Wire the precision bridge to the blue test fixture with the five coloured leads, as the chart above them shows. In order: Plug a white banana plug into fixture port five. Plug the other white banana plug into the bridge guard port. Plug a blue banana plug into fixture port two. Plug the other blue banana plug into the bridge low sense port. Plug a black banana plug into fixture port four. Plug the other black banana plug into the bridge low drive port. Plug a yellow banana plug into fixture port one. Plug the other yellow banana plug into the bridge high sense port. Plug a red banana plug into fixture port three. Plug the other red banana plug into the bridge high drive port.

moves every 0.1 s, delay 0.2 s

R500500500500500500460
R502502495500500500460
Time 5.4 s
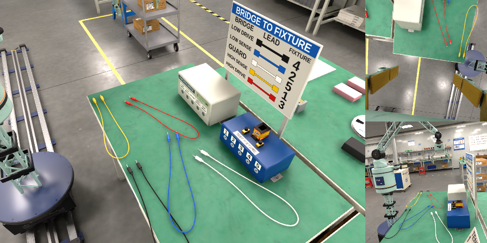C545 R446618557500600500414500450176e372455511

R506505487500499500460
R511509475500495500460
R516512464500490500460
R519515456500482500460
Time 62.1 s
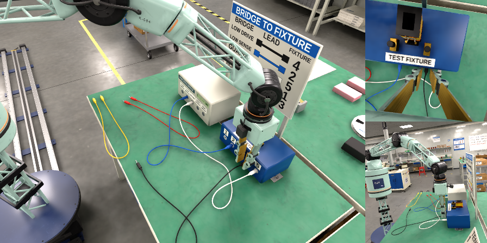C545 R557689391501600500550499414027e456543400

R455486503500490501500
R447495505500482502500
R444498505500475502500
R445498505500471502500
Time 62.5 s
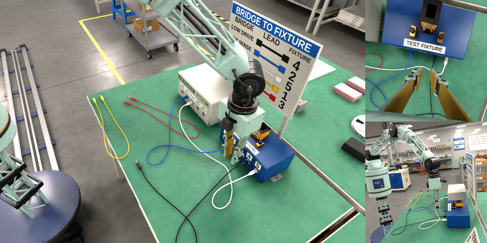C545 R540683392502600499562498421027e451519400

R444499505500470503500
R444500505500471503500
R445500505500471503500
R444500505500470503500
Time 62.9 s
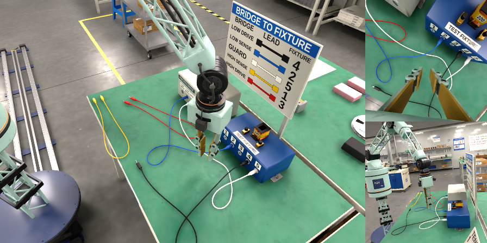C545 R517682394503600499588497453027e445503401

R445500506500470504500
R445500505500470503500
R445500505500470503500
R445500505500470503500
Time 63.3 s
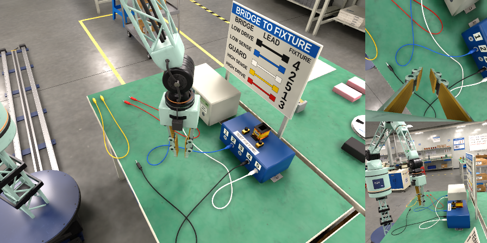C545 R494682396502600499600497495027e440492401

R445500506500470503500
R445502505500472503500
R446505505500474503500
R455509504500481503500
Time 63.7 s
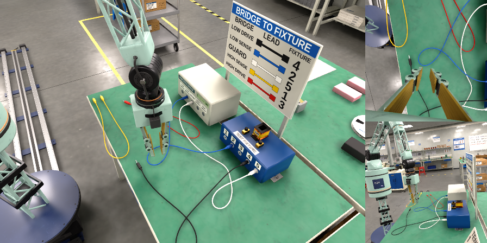C545 R470682398502600499593498537027e435484401

R466512503501490502500
R479513502501496502500
R491510501
R498506501500500502500
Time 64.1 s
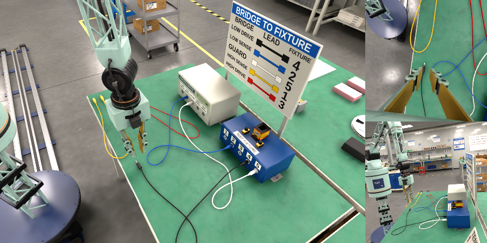C545 R455686399502600500584498554027e436485401

hold
hold
hold
R501505497
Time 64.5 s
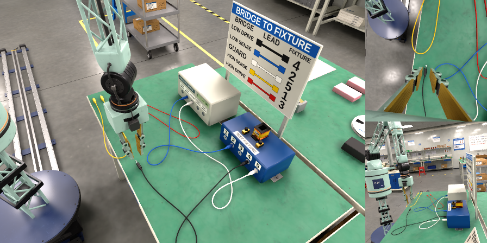C545 R455688399500600500584500554027e437487401

R503512494
R506521489
R507526487
R505527489
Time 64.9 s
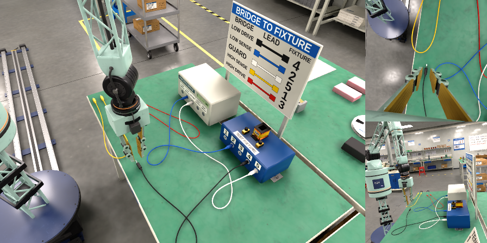C545 R456693397500600500584500554027e439491399

R504523493
R501516497
R501508499
R500503500
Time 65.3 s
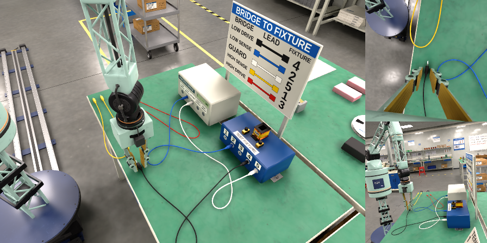C545 R458702393499600500584501554027e443501395

hold
hold
R500500500500500500472
hold
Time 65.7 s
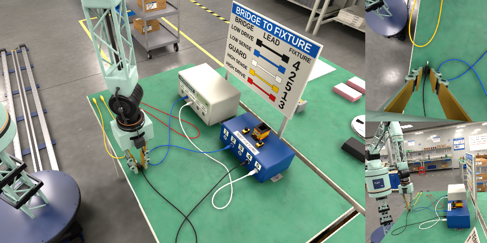C545 R458703393500600500584500553027e443501395

hold
hold
hold
hold
hold
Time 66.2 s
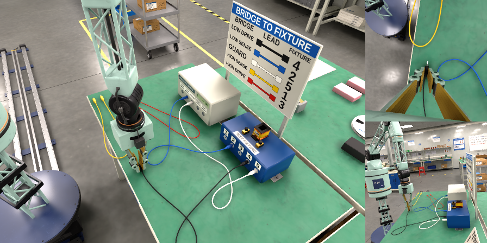C545 R458703393500600500584500553011e443501395

hold
R500491500
R500481501
R501469505500502500500
R503463511500506500500
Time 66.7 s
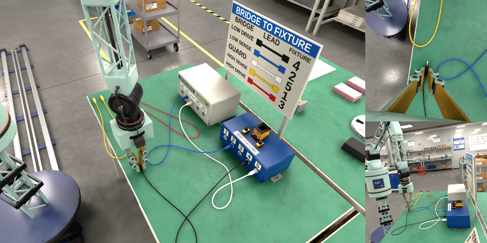C545 R458699393500600500584500553011e442498396

R506466526500513501500
R509476539500519501500
R512489549500523501500
R513496553500525501500
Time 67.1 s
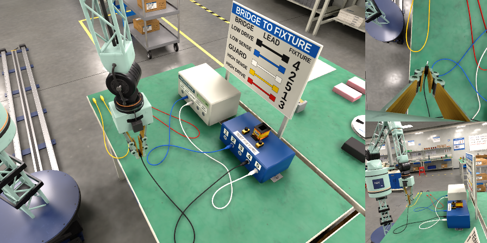C545 R460686403501600500592499538011e437486405

R513499555501526500500
R513501556501526500500
R513501555501526499500
R512501555502526499500
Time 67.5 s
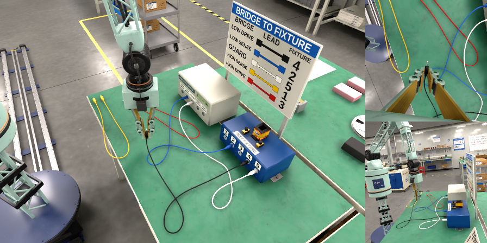C545 R465685425500600499600500502011e437486425

R513501554502526499500
R512501554502526500500
R513501554501526500500
R513501554501526499500
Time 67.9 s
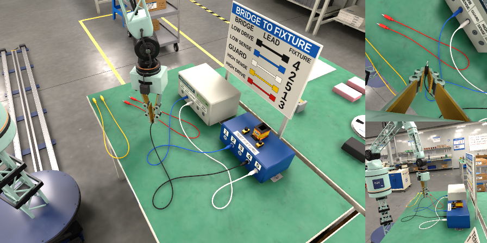C545 R470685448500600499593500464011e436488442

R513500554501526499500
R513500554502525499500
R513501554502525499500
R514504553502524499500
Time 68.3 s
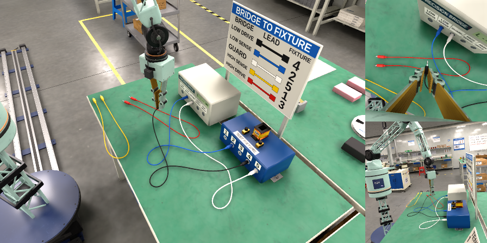C545 R476685471499600498573499432011e433492458

R519508550502519499500
R523512543501512499500
R522516530501506499500
R520516518502502499500
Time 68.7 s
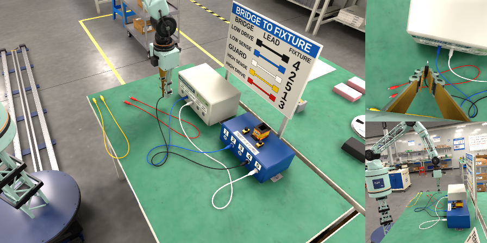C545 R483688491499600498552499414011e433499472

R513512508
R508506503
R504502501
hold
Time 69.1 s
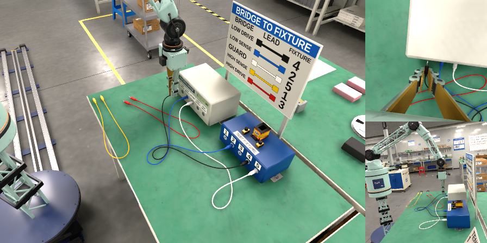C545 R489693497499600500550500413011e435507474

hold
hold
R503501501
R507501503
R508500504
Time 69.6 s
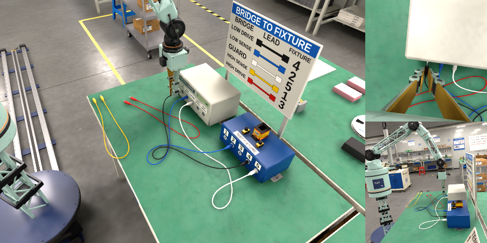C545 R489693497500600500550500414011e435507474

R507500504
R507500504
R509500505500500499500
R510500506
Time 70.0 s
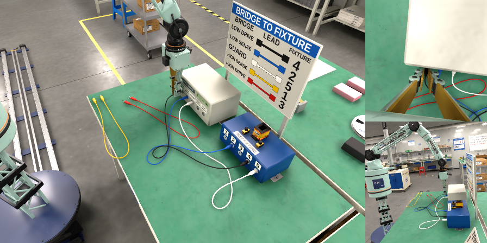C545 R492693499499600500550500414011e436509474

R511500506
R509500505
R509501504
hold
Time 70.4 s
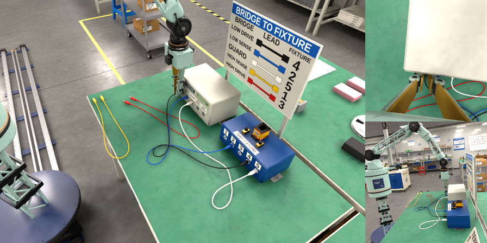C545 R495693500499600499550500414011e436510475

hold
R503500501
R502500500
R500500500
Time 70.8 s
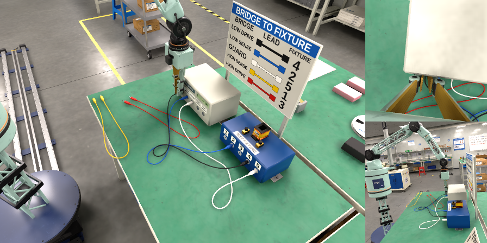C545 R495693500499600500550500414011e436510475

R499500499
hold
hold
R499500499500500501516
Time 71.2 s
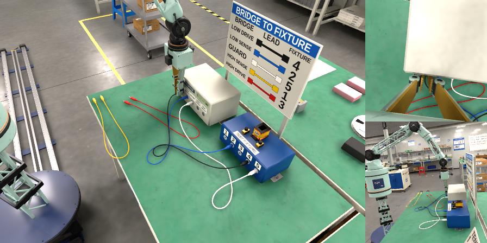C545 R495693500500600500550500414011e436510475

hold
hold
hold
hold
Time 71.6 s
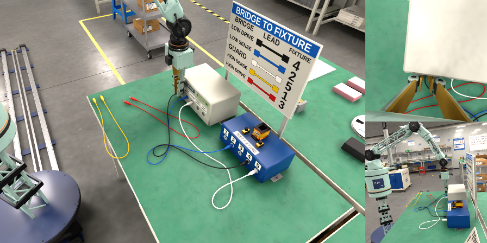C545 R495693500499600500550500414027e436510475

hold
R499495500
R498486499
R490478498
R478474498
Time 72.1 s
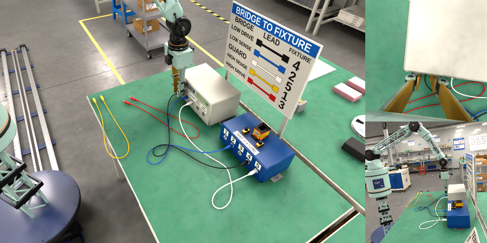C545 R494691500500600500550500414027e435508474

R463479499500496500500
R451488500499489500500
R444496501499482501500
R442500502499476502500
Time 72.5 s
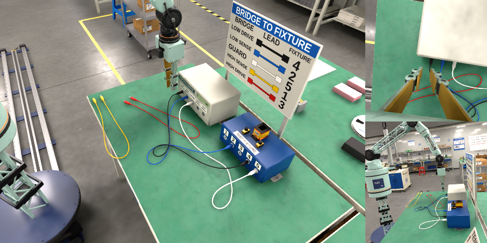C545 R481683499501600501556500417027e428494475

R442499501499472502500
R442500500499471502500
R442500501499471502500
R442500501499472502500
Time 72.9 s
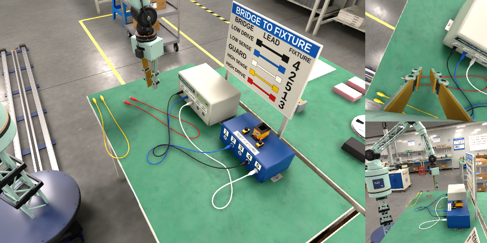C545 R457682499502600500583499444027e421486481

R442500501499472502500
R442499500499472502500
R442500500499471503500
R442500500499471502500
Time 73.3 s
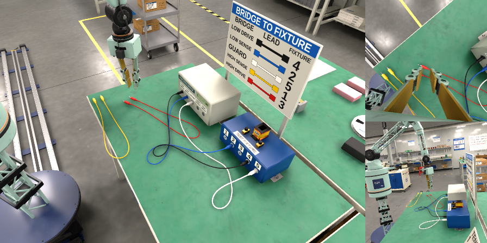C545 R432682500502600500598498482027e413481488

R443500500499472502500
R442501499499472501500
R441504500499473501500
R441506501499475502500
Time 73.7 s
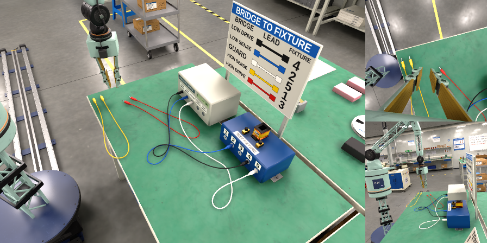C545 R409682500501600501597499523027e405479497

R450508501499481502500
R462511501500489502500
R477512501500495502500
R490510501
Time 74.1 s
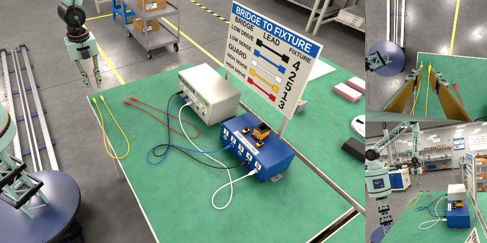C545 R388685500502600500587499549027e398483510

R497507501
hold
hold
hold
